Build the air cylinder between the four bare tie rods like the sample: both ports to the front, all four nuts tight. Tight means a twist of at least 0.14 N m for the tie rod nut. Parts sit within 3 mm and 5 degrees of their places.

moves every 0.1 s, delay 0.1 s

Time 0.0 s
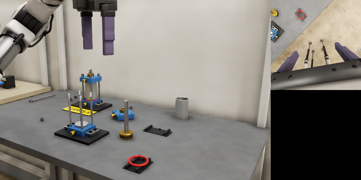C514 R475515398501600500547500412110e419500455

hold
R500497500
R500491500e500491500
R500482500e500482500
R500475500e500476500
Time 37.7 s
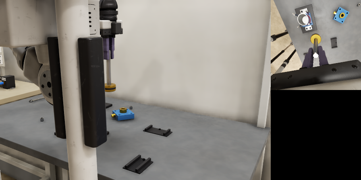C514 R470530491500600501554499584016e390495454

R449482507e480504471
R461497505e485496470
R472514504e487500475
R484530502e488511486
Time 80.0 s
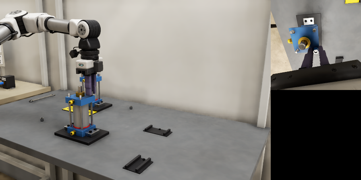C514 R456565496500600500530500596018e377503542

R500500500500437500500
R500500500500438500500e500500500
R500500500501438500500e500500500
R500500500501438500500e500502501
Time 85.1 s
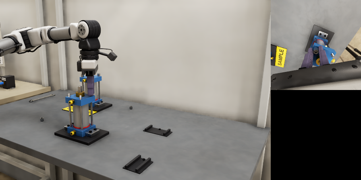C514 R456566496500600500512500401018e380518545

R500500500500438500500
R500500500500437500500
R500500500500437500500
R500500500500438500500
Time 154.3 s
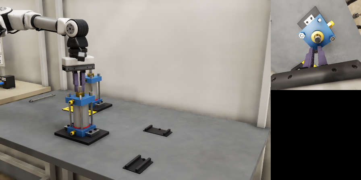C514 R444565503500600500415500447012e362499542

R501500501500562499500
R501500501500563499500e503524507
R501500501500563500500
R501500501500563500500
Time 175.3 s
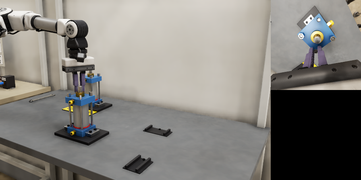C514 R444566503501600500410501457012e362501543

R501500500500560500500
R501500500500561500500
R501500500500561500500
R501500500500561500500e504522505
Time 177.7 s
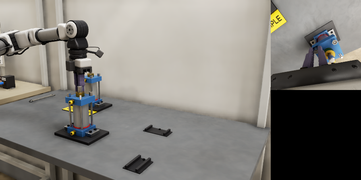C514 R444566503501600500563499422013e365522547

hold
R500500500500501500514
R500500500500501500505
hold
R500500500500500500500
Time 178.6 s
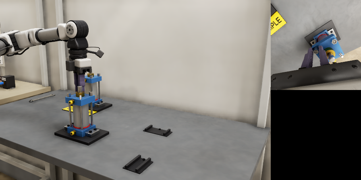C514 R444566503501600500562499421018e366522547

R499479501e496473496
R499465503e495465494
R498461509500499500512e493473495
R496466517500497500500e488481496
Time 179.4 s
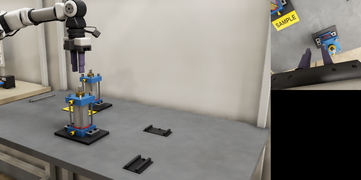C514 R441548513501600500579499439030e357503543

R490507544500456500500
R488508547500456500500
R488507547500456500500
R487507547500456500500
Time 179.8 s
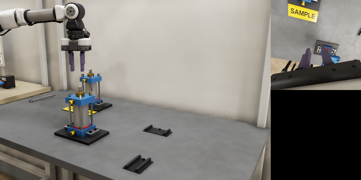C514 R437550530501600500600499496030e348502542

R488508548500456500500
R488508548500456500500
R488508548500456500500
R488508548501456500500
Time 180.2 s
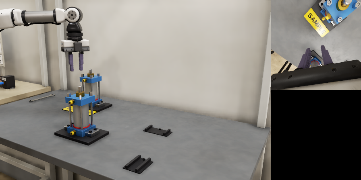C514 R432553550501600500583499555030e342501540

R487508548501456501500
R488507547500456500500
R488507547500456500500
R488508548501456500500
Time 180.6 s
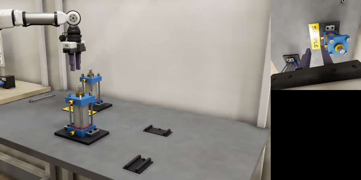C514 R427556570501600500535500594030e341500540

R488508548501456500500
R488508548501456500500
R489509545501456500500
R490510542501456500500
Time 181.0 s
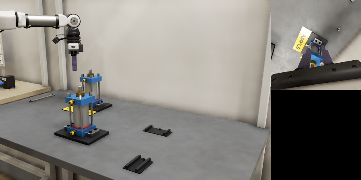C514 R422559589500600501474500597030e344501541

R491512537501456500500
R492514533500457500500
R493519530500459500500
R493524530501464500500
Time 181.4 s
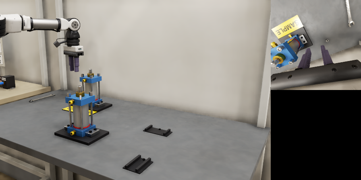C514 R419564604500600501423500564030e350504543

R493535529501474500500
R493547528501487500500
R495555522
R497554514
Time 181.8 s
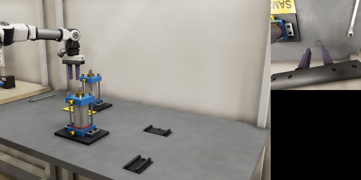C514 R416580616500600501407500537030e356513546

R499544506
R500530501
R500516500
R500507500
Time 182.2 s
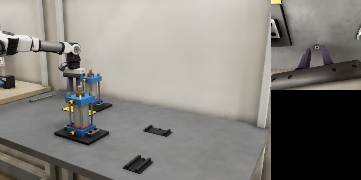C514 R415595618500600501407500537030e359523547

hold
hold
R500500500500503500500
R500501501500507500500
R500503503499514501500
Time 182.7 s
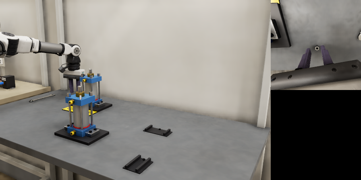C514 R415596618500600502408500539030e359524548

R500506504499520501500
R501511503499519500500
R501514502500513500500
R501514501500506500500
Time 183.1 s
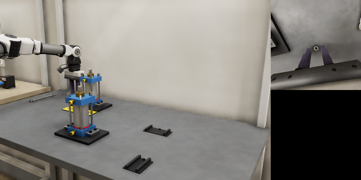C514 R415599620500600501419499559030e361527548

R500511501
R499507500
hold
hold
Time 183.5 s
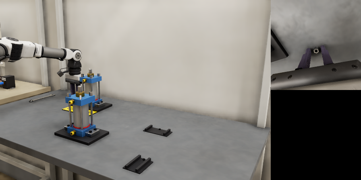C514 R415603620500600501422499563030e363530548

hold
R500500500500500500470
hold
hold
hold
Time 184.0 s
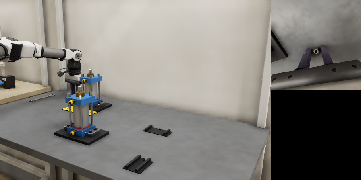C514 R415603620500600501422499563025e362530548

hold
hold
R500499500
R500494500
R500486500
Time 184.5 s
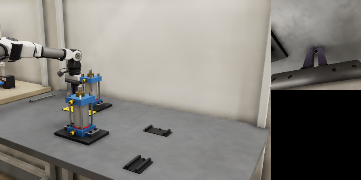C514 R415603620500600501422499563012e362530548

R500472499
R501459497
R503447491
R505442483
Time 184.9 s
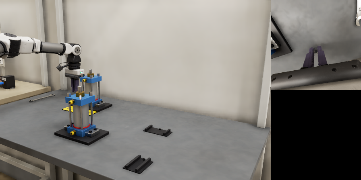C514 R415593620500600501422499563012e361524548

R506443472
R509449463500499500500
R511458453500490500500
R513467446499481500500
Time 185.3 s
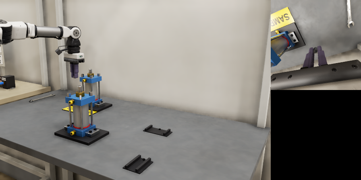C514 R418571609500600502422499562012e354509545

R514477441499478500500e480478490
R515483439499479500500e480493494
R515488438499481500500e483502497
R516490437499483500500e488505499
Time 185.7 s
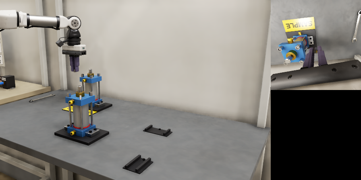C514 R423560586500600502408499540012e345500541

R516491437499484500500e494499498
R516491437499484500500e497501500
R516491437499484500500e502499500
R516491436499485500500e507503503
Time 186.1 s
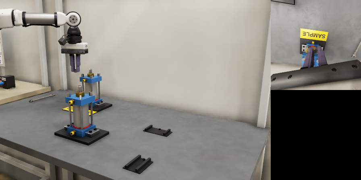C514 R429556561500600501402500517012e341500540

R516491436500485500500e512503504
R516490436500484500500
R517491437499484500500e522497503
R517491437499484499500e526498503
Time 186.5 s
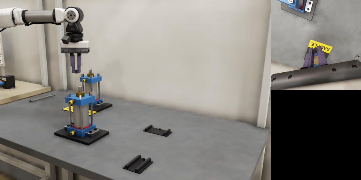C514 R435552535500600502400500496012e345499540

R516491437499484499500e531499503
R516490437500484500500e536497502
R516491437499484500500e539490498
R516493439499484500500e542491496
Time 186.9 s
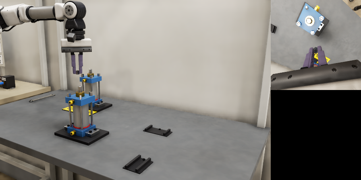C514 R442549510500600501404500474012e357498541

R513500448499486500500e539499498
R510511459500489500500e533504499
R507524473
R504532484
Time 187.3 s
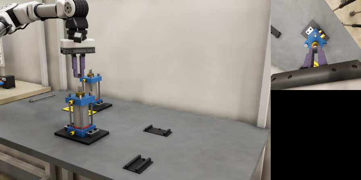C514 R447549488500600501410500456012e373496540

R502529493499500499500
R501520498
R500509500
R500503500
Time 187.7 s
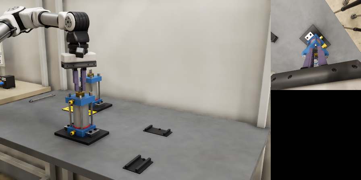C514 R448560484500600500411501454012e377499540

hold
hold
R500501500
R500502500
R500504500
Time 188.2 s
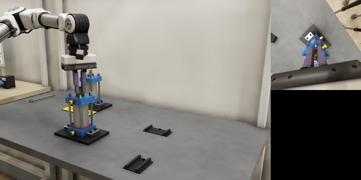C514 R448561484501600500411501454012e377499541

R500505500
R500506500
R500506500
R500505500
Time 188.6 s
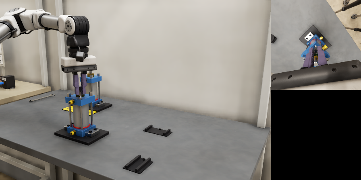C514 R448562484501600500411501454012e377500541

R500505500
R501505500
R501506500
R500506500
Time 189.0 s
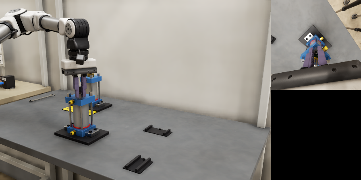C514 R448565484500600500411501454012e378501541

R500500500
hold
hold
hold
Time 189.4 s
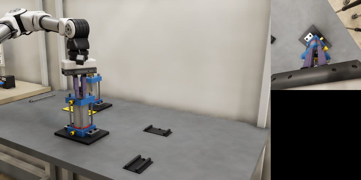C514 R448565484501600500411501454012e377501541

hold
hold
R500500500500524500500
R500500500500549500500
R500500500500563500500e505525507
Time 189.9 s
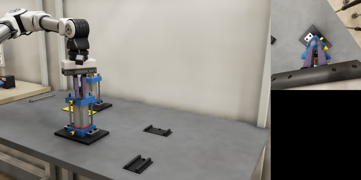C514 R448565484501600500407501464012e378502541

R500500500500564500500
R500500500500564500500
R500500500500564500500
R499500500500564500500e505522503
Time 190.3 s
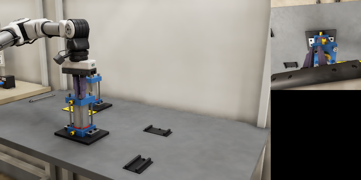C514 R448565484501600500413501549012e380511544

R499500500500564500500
R499500501500564501500
R499500501500564501500e501505501
R500500501500564500500e500500500
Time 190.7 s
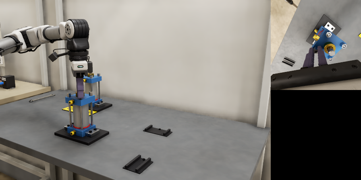C514 R448565484501600500484500599012e382519545

R500500501500564500500
R500500501500564500500e498496500
R500500501500564500500
R500500501500564500500e501504500
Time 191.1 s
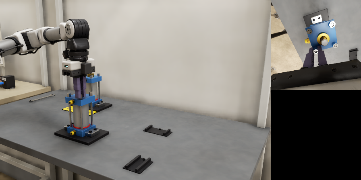C514 R448565484501600500567500574012e382520545

R500500501500564500500e499498500
R500500501500564500500
R500500501500564500500e500500500
R501500501500564500500e500495499
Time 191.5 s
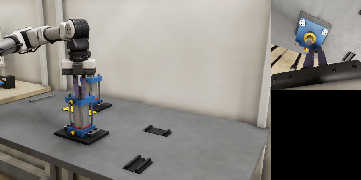C514 R448565484501600500600499494012e382519545

R501500501500564500500
R501500501500564500500e501501500
R501500501500564500500e499496500
R501500501500564500500
